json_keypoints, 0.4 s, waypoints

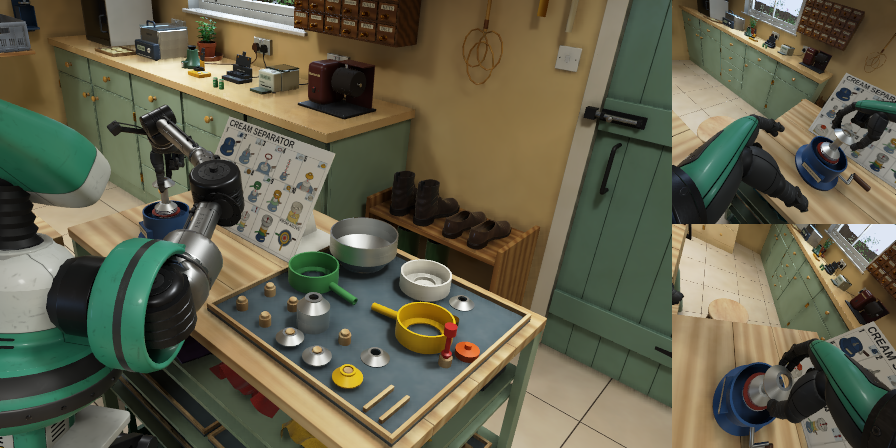R 678 69 164, 0 2 -100, 95 31 0, 52, tips 15 13 124, 23 80 125, 6 80 125, -10 41 60, -21 40 55. L 577 243 171, 25 -78 -57, -95 -31 1, 96, tips 15 12 123, 23 -106 124, 6 -106 125, -10 -40 66, -21 -39 60. Base. Camera -562 -569 738, 88 13 -45, 17 -98 5
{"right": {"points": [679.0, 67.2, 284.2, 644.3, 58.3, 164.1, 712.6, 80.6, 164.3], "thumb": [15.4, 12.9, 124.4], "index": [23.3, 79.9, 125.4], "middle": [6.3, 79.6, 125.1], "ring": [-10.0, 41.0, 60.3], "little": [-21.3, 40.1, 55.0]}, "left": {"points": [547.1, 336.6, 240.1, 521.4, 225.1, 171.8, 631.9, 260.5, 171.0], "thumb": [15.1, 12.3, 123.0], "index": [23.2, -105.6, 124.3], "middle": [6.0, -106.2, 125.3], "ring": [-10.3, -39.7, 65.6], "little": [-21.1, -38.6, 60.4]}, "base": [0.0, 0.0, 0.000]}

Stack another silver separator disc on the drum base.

{"right": {"points": [677.9, 64.9, 257.7, 650.9, 59.5, 137.5, 705.0, 77.1, 138.0], "thumb": [16.2, 22.1, 123.5], "index": [22.6, 76.4, 124.8], "middle": [6.3, 74.6, 124.6], "ring": [-10.3, 41.5, 57.5], "little": [-21.5, 41.1, 51.8]}, "left": {"points": [547.5, 336.0, 240.0, 521.8, 224.5, 171.8, 632.2, 259.9, 170.9], "thumb": [15.1, 12.0, 123.1], "index": [22.6, -105.7, 124.2], "middle": [5.5, -106.2, 125.3], "ring": [-10.4, -39.7, 65.6], "little": [-20.6, -38.4, 60.9]}, "base": [-0.1, 0.0, 0.000]}
